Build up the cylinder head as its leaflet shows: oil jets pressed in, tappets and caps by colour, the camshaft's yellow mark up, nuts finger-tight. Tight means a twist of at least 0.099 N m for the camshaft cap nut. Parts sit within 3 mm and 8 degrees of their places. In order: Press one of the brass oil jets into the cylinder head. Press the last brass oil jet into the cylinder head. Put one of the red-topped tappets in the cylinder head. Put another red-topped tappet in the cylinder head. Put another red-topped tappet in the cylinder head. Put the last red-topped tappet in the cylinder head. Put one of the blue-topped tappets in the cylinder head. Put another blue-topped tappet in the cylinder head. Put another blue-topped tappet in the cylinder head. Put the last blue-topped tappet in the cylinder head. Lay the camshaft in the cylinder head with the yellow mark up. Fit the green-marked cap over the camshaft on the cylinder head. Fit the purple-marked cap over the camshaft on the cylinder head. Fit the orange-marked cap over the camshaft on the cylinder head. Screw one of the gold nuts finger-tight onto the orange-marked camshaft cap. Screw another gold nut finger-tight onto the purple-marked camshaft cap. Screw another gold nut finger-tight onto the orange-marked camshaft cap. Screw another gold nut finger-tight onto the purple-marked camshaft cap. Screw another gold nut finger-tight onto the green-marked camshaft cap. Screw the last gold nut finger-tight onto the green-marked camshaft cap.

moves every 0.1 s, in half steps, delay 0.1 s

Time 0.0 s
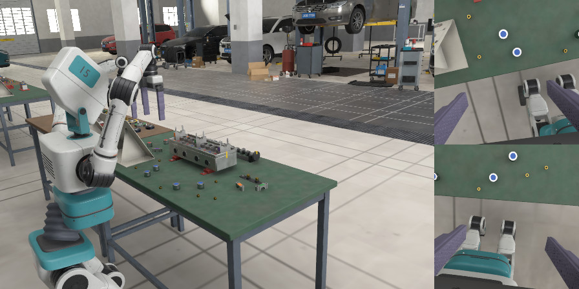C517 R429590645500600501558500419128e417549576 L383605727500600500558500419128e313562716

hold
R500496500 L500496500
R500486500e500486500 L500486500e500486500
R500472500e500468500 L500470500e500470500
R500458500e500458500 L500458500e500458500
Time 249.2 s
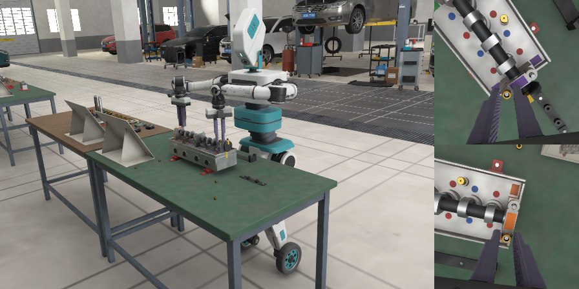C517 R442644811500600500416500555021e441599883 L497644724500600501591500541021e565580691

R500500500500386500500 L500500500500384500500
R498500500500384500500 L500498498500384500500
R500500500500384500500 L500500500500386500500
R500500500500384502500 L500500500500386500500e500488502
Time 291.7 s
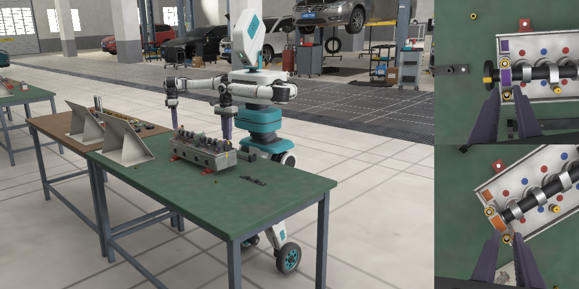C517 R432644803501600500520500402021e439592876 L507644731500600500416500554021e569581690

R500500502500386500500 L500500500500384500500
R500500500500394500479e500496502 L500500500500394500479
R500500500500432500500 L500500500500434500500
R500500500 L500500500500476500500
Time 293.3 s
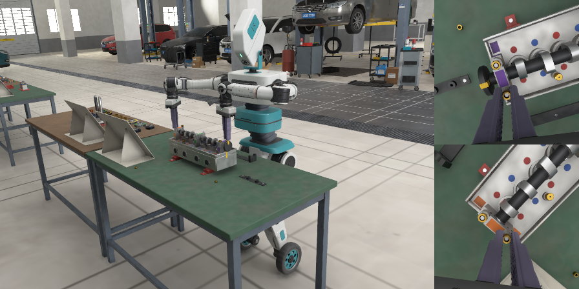C517 R432644803501600500451500413012e439592876 L507644731500600500471500596012e569582690

R500500500500614500500 L500500498500616500500e502502498
R500500500500614500500 L500500498500614502500
R500500500500616500500 L500500498500614502500
R500500500500616500500 L500500498500616500500
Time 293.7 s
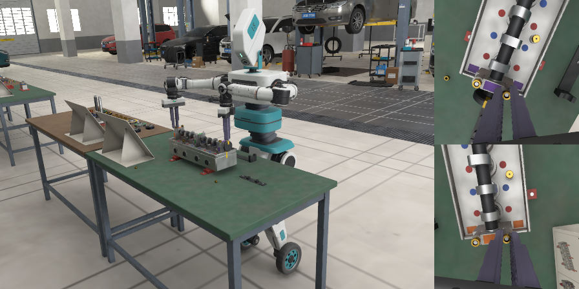C517 R432644803500600499402500481012e439592876 L507644732500600500555500584012e569584690

R500500500500616500500e500494500 L501500496498616500500e502504498
R500500500500616498500 L501500496498616502500
R500500500500614498500 L499500496498614502500
R500500500500614500500 L499500496500614500500
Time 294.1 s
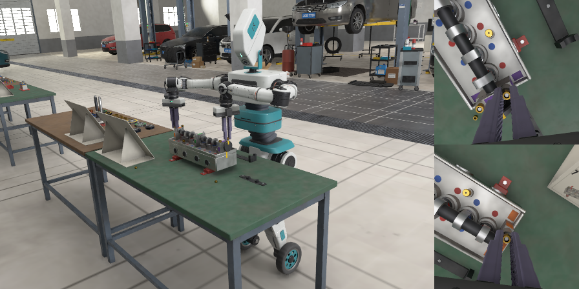C517 R432644803500600499422500563012e439592876 L507644732500600500599500512012e569585690

R500500500500616500500 L499500496500616500500e500502500
R500500500500616498500e499494496 L499500496500616502500
R500500500500614498500 L499500496500614502500
R500502500500614500500 L497500495500614502500
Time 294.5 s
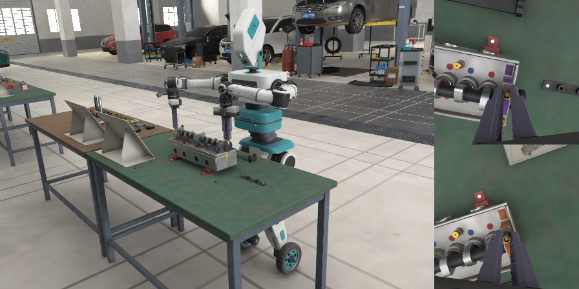C517 R432644803499600500498500600012e439591876 L507644732501600501573500431012e569587690

R500502500500616500500 L496500497500614502500
R500502500500616500500 L496500497500616502500e500500500
R500500500500616500500 L496500497500616502500
R500500500500608500500 L496500497500606502500
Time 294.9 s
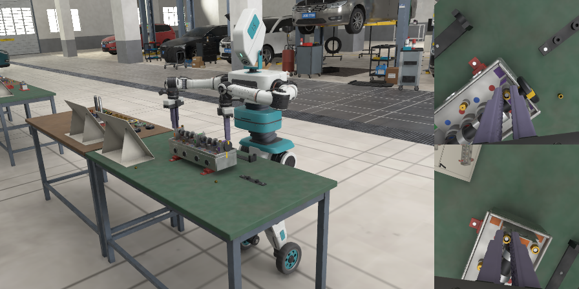C517 R432644803499600501582500557012e439591876 L507644732501600500484500401012e568588690

R500500500500566500500e500496502 L496500497500566502500
R500500500500522500500 L496500499500524502500
hold
hold
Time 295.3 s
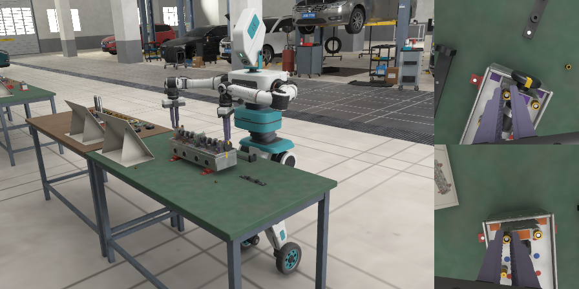C517 R432644803499600501591500540012e439591876 L507644731501600500464500407012e568588690

L500500500500500500500
hold
hold
hold
R500500500500500500510 L500500500500500500510
R500500500500500500509 L500500500500500500509
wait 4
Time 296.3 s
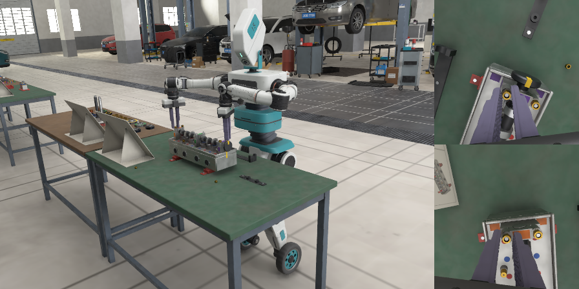C517 R432644803499600501591500541021e439591876 L507644731501600500464500407021e568588690

R500500500500498500500 L500500500500496500500
R500500500500462500500 L498500500500460502500
R498500500500416500500 L496500499500414502500
R498500500500390500500 L498500500500390500500
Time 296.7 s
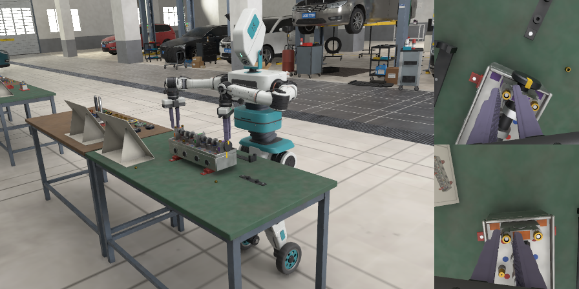C517 R432644803499600501575500567021e439591876 L507644731500600500496500400021e568588690

R500500502500386500500 L500500500500386500500e504492499
R500502502500384500500e501496506 L500500500500384500500
R500500500500384500500 L500498500500384500500
R500500498500384500500 L500500500500384500500
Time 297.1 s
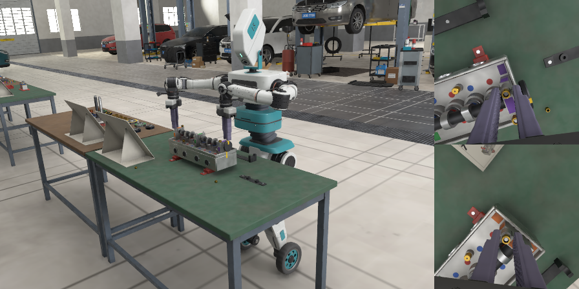C517 R431644803499600500508500600021e439591877 L507644731500600500566500425021e569587690

R500500500502386500500 L500502500500386500500
R500500500502386500500 L500500500500386500500e504492499
R500500498500384500500 L500500500500384500500
R500500500500384500500e500494502 L500500500500384500500
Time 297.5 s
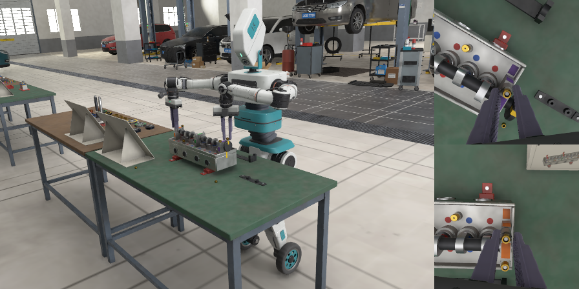C517 R432644803500600499422500562021e439592876 L507644731499600500599501513021e569586690

R500500500500386500500 L500500500500386500500
R500500500500386500500 L500500500500386500500
R502500500500384500500 L500500500500384500500e498490502
R500500500500384500500 L500500500500384500500
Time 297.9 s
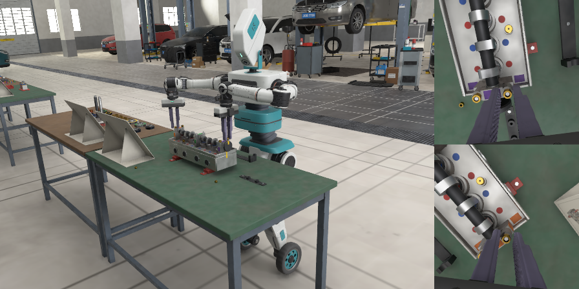C517 R432644803500600500402500480021e439592876 L507644731499600499554501584021e569584690

R500500500500384500500 L500500500500386500500
R500500500500386500500 L500500500500386500500e502488500
R500500500498386500500 L500498500500384500500
R500500500498384500500e500496500 L500498500500384500500
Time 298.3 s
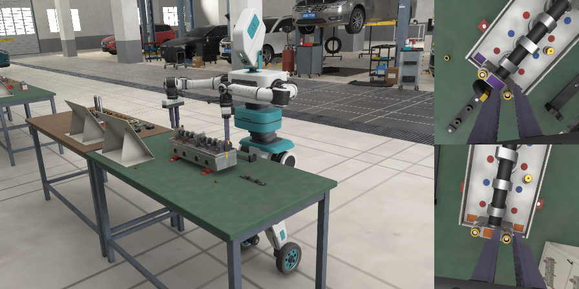C517 R432644803501600500443500418021e439593876 L507644731500600499481501598021e569582690

R500500502500384502500 L500500502502384500500
R500500500500384502500 L500502500502384500500
R500500500500386500500 L502502500500386500500
R500500500500386500500 L500500500500386500500e500488502
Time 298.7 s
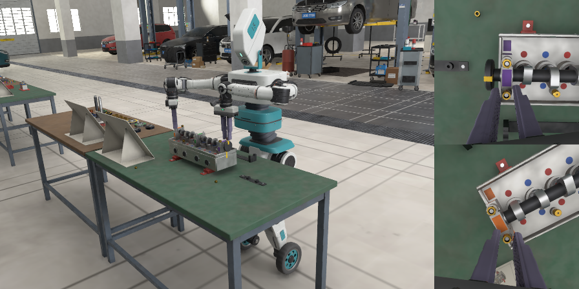C517 R432644803501600500537500407021e439593875 L507644731500600499408501538021e569581690

R500500502500388500479 L500500500500388500479
R500500500500424500500 L500498500500424500500
R500500500500470500500 L500500500500470500500
hold
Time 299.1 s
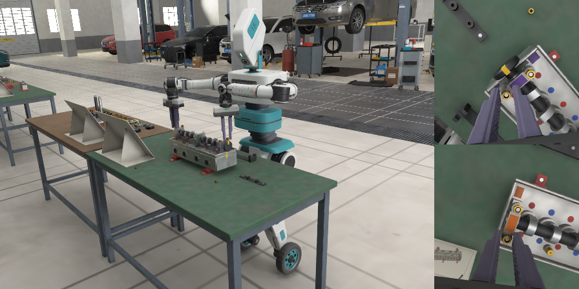C517 R432644803500600501580500440012e439593875 L507644731501600500401501484012e569580690

R500500500500504500500 L498500500500504500500
R500500500500540500500e500492502 L498500500500540500500
R500500500500584500500 L498500500500584500500
R500500500500608500500 L498500500502610500500e502504498
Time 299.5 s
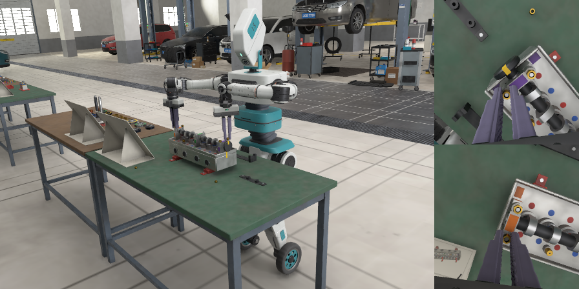C517 R432644803501600501566500425012e439592876 L507644731501600500400501504012e569581690

R500500500500614500500 L498500500502616500500
R500500500500616500500 L500500500500614500500
R498500500500616500500 L500500500500614500500
R498500500500616500500 L500500500500616500500e502504498
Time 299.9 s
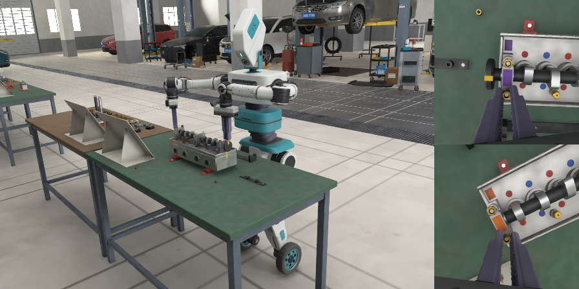C517 R432644803501600500486500401012e439592876 L507644731500600500438500579012e569583690

R498500500500616500500 L500500498500616500500
R498500500500616500500e500494500 L500500498500616500500
R498500502500614500500 L500500498500616500500
R500500502500614500500 L500500498500614502500
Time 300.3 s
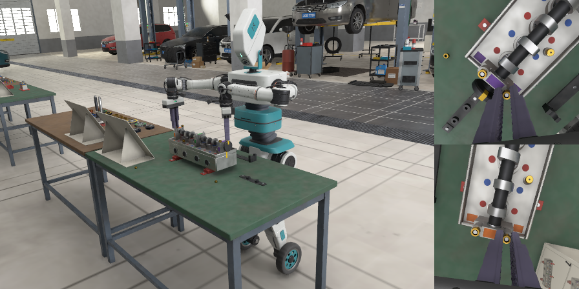C517 R432644803500600499410500456012e439592877 L507644732500600500532500595012e569584690

R500500502502616500500 L500500498498614502500
R500500502502616498500e501496496 L500500498498616502500e502500500
R500500502500616498500 L499500496498616500500
R500500502500616500500 L499500496498614500500
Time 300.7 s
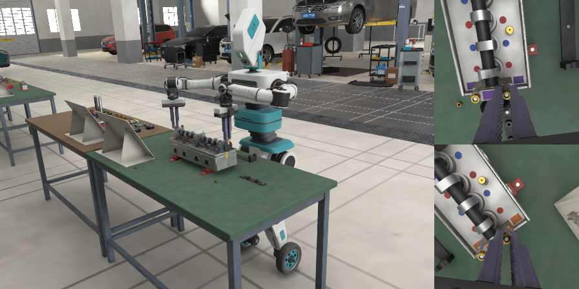C517 R432644803500600499409500541012e439592877 L507644732500600500593500537012e569585690

R500500502500614500500 L499500496500614502500
R500500502500614498500e500496500 L499500496500616502500
R500500500500616498500 L499500496500616502500
R500500502500616498500 L498500498500614502500
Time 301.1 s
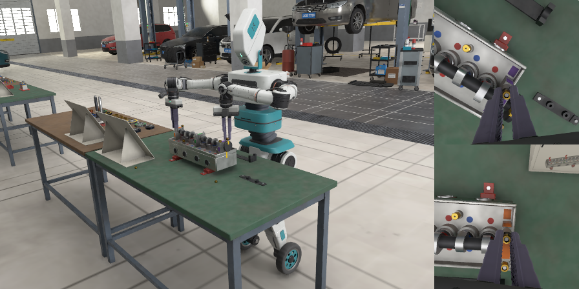C517 R432644803499600499473500596012e439592876 L507644732500600501588500452012e569587690

R500500502500614500500 L498500498500614502500e498500502
R500500500500614500500 L496500497500614502500
R500500500500616498500e499494496 L496500497500614502500
R500500500500616498500 L496500497500616502500
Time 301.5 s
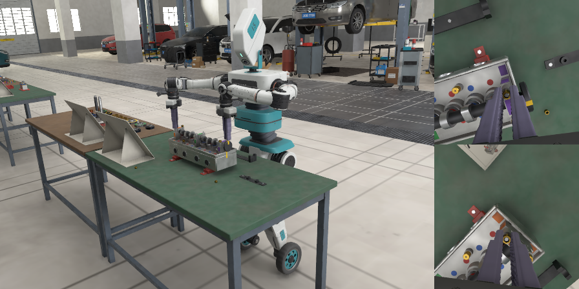C517 R432644803499600500556500583012e439592876 L507645732501600500521500402012e568588690

R500500500500612500500 L496500497500612502500
R500500500500576500500 L496500497500576502500
R500500500500530500500 L496500499502530502500
hold
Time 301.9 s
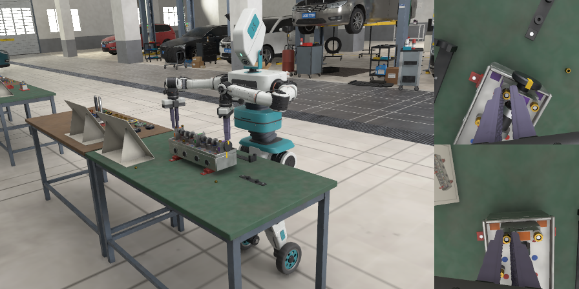C517 R432644803499600500591500541012e439592876 L507645731501600500465500406012e568589690

hold
L500500500500500500500
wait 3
R500500500500500500510 L500500500500500500510
R500500500500500500509 L500500500500500500509
hold
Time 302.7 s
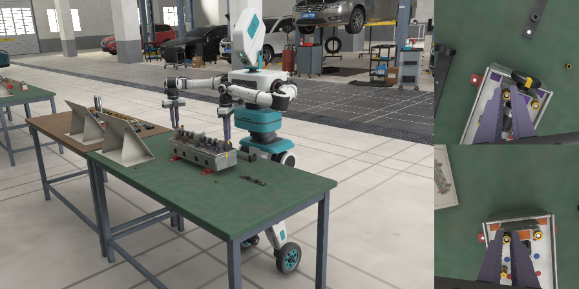C517 R432644803499600500591500541012e439592876 L507645731501600500464500407012e568589690

hold
hold
R500500500500470500500 L498500500500468500500
R500500500500424500500 L498500500500422500500
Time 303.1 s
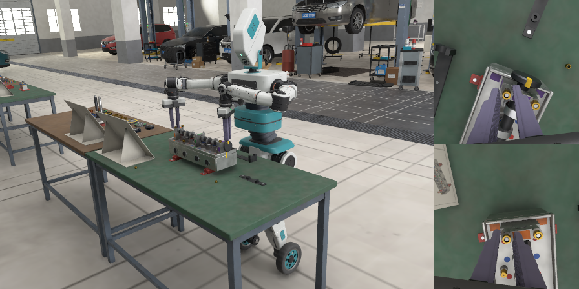C517 R432644803499600500587500549021e439592876 L507645731500600500474500404021e568589690

R500500500500394500500 L498500500500394500500
R498500500500386500500 L498500500500386500500e504490499
R498500500500384500500 L500500500500384500500
R500500500500384500500e500496500 L500500500500384500500
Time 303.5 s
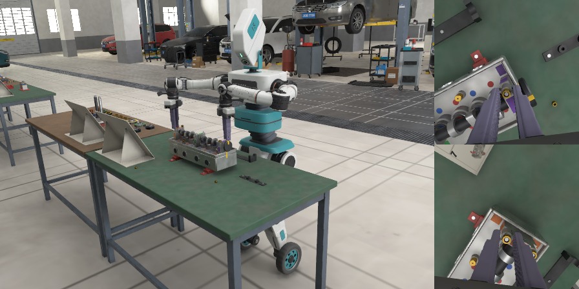C517 R431644803499600500512500599021e439593876 L507645731500600501563501422021e568588690

R500500500500386500500 L500500500500384500500
R500500500500386500500 L500500500498386500500
R500500500500384502500 L500500500498386500500
R500500500500384502500e500496500 L500500500500384500500
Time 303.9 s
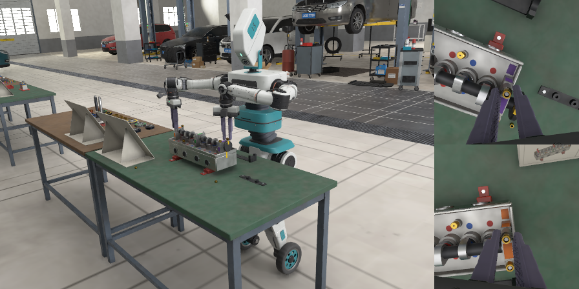C517 R432644803499600499432500573021e439593876 L507645731500600500600500498021e568588690

R502500500500384500500 L500500500500384500500
R500500500500386500500 L500500500500386500500e498490502
R500500500500386500500 L500500500500386500500
R500500500500384500500 L500500500500384500500
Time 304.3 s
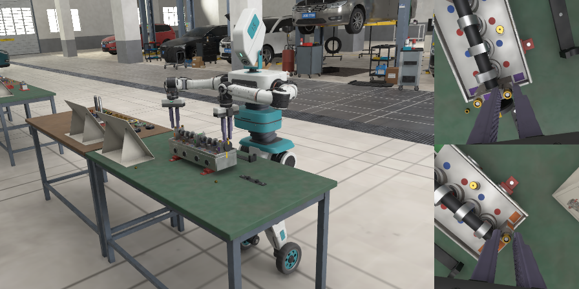C517 R432644803500600499400500506021e439593877 L507645731500600500574501567021e569586690

R500500498500384500500 L500500500500384500500
R500500500500386502500e500496498 L500500498500386500500e502488500
R500500500500386502500 L500500498500386500500
R500500500500384500500 L500498500500384500500
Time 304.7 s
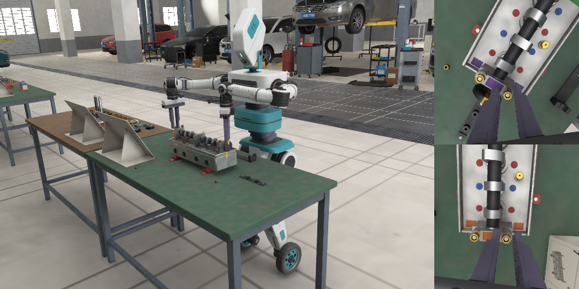C517 R432644803500600499431500428021e439592876 L507645731500600499496501600021e569584690

R500502500500384500500 L500500502502384500500
R500500502500384500500 L500500500502384500500e502494500
R500498502500384500500e500494502 L502500500500384500500
R500498500500386500500 L500500500500386500500
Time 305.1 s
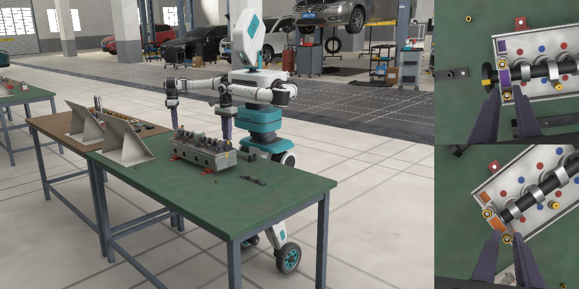C517 R432644803501600501512500401021e439593876 L507644731500600500420500561021e569583690

R500500500500386500500 L500500500500386500500
R500500500498386500479 L500500500500386500479e502488500
R500500500498414500500 L500500500500414500500
R500500500500462500500 L500500502500462500500
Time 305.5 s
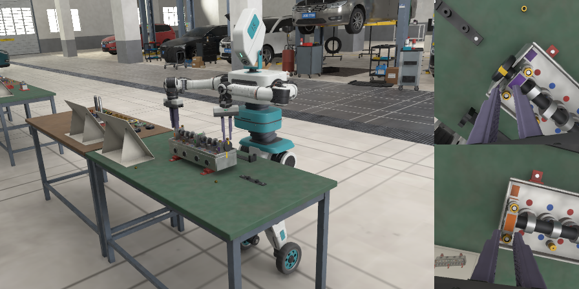C517 R432644803501600500578500438021e439593876 L507644731501600500401500487021e569582690

R500502500500492500500 L500500500500492500500
L500500500
hold
hold
R500500500500530500500 L498500500500530500500
